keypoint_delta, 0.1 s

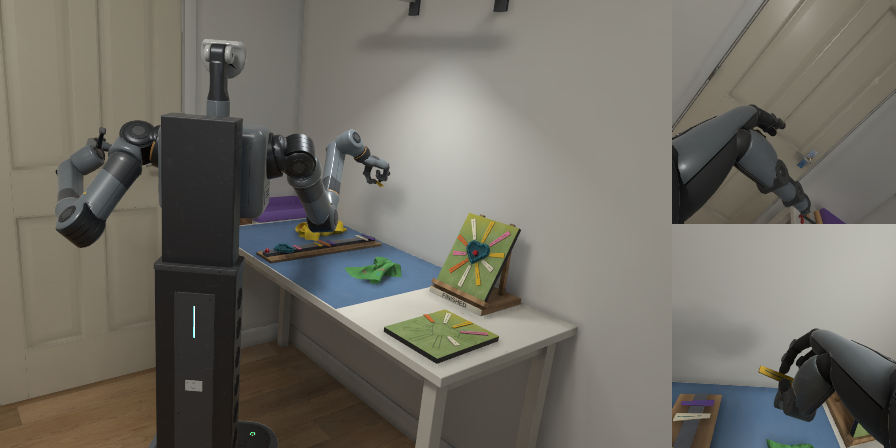R 192 395 2062, 15 95 26, 96 -20 18, 1, tips 17 33 107, 25 57 109, 6 45 63, -13 42 57. L -727 302 1857, 42 12 90, 89 11 -44, 96, tips 17 13 122, 29 -106 123, 6 -107 125, -18 -107 121. Camera 683, 2 27 96, 100 -8 0

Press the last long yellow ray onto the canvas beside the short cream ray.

R520460433539480541530477535t501505498i500494497m500500500r500499500 L500500500
